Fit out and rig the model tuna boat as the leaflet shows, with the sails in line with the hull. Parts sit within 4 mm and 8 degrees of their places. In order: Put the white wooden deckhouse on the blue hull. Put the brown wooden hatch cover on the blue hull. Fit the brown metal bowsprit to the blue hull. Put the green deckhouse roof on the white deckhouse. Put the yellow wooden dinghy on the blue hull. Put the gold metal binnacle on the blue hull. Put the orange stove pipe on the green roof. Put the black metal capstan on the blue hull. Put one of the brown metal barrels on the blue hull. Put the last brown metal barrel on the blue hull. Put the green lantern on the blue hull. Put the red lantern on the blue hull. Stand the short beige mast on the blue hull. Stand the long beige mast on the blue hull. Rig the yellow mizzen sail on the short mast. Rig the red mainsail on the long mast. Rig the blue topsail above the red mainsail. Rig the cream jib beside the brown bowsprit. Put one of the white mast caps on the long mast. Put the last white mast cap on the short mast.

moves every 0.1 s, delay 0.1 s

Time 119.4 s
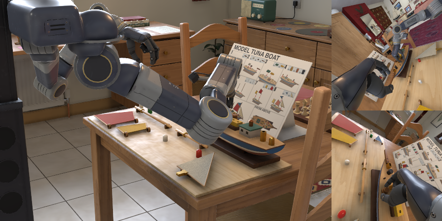C519 R541636629500600500497500600012t515528625i515566626m507544567r491541560l479540554e525601530 L483596665532594489411534530031t515476624i524430625m507430626r490460566l479461559e397615668

Rm500500502r499500504
Rm500500502l500500502
Rm500500502r500500502
Rm500500502r500500502l500500502
Rm500500502
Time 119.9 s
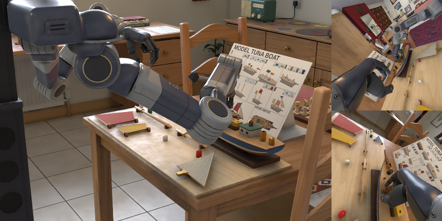C519 R541636629500600500497500600014t515526625i515568625m507544570r490541564l478540557e525601530 L483596665532594489411534530031t515476624i524430625m507430626r490460566l479461559e397615668

Rm500500502r500500502
Rm500500502l500499501
Rm499500502
Rm499500502 Lt500504501i499495501m499504497
Rl501500501 Lt500515502i497483502m499517486
Rm500500501 Lt500527501i496473501m499525467
Lt500530498i495472497m500518462
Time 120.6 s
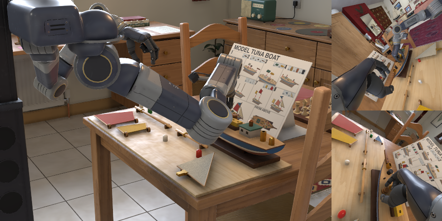C519 R541636629500600500497500600014t515526625i515568625m506543574r490541566l478539559e525601530 L483596665532594489411534530036t515481625i523423627m506438621r490460566l479461559e397615668

Lt500522497i494482496m501507470
Lm501501482
hold
Lm500501496
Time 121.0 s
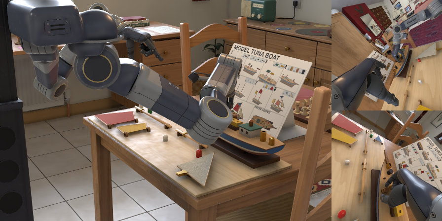C519 R541636629500600500497500600014t515526625i515568625m506543574r490541566l479540560e525601530 L483596665532594489411534530071t515511623i516396624m506456579r490460566l479461559e397615668

R500498499 L499500500t500497501i500501500
R500492499 L500505505500500501500t500498501i500502501m500500499
R500486499 L500511511501499502500t500496501i499503501
R499481500 L500514514501499503500i499503501
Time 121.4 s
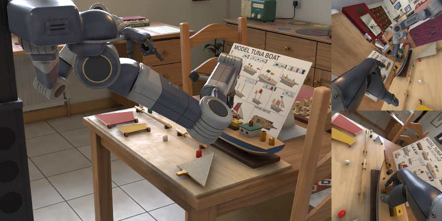C519 R542635629500600500497500600014t515526625i515568625m506543574r490541566l479540560e525600530 L483597666532594489411533530069t515510624i515396624m506457575r490460566l479461559e397616668

R499479498 L500514515501499503500t500495501i500505501
R499480487e505491491 L500514515501499503500t500495502i500506502m500500499r500500499
R500483473 L499514514501499503500t500497500i500502500m500501500r500499500
R501488461 L500514513501499503500t500499500i500501500m500501500
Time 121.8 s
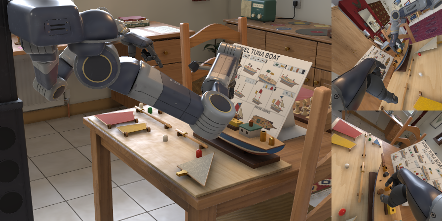C519 R541627627500600500497500600014t515526625i515568625m506543574r490541566l479540560e527597529 L483603673528596491409529529061t515505625i515402626m506456574r490460566l479461559e396616667

R502492454 L500514513502500503500t500494501i500506501m500500498r500500499l500500499
R502494451 L500514514502500503500t500499500i500504500m500499500r500501500l500501500
R501494452e491505463 L500513515501499503500t500497499
R500494455 L500513515501499503500t500496498r500500501l500500501
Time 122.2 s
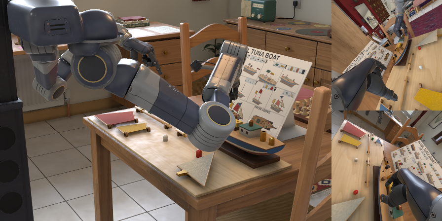C519 R542623609501600500498500600014t515526625i515568625m506543574r490541566l479540560e525600514 L483610679523597493407524529054t515501626i515407627m506457573r490460565l479461559e396616667

R500495460 L500514515501499503500t500493499i500502499
R501496469 L500514514501499503500t500497500
R501497478 L500514514501499503500t500495500i500504500
R500498488 L500514515502499503500i500505500
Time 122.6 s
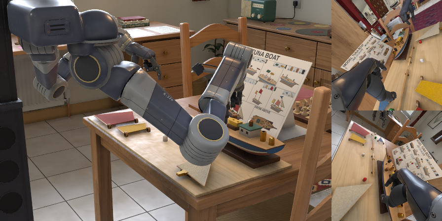C519 R543620592501600500497500600014t515526625i515568625m506543574r490541566l479540560e520602501 L483616686519598494406520527048t515496624i515409625m506456574r490460566l479461560e397616668

L500514515501499503500i500505500
L500514515501499503500t500496500i500505500
L499514515501499503500t500496500i500505500
L499514514501499503500t500496500i500505500
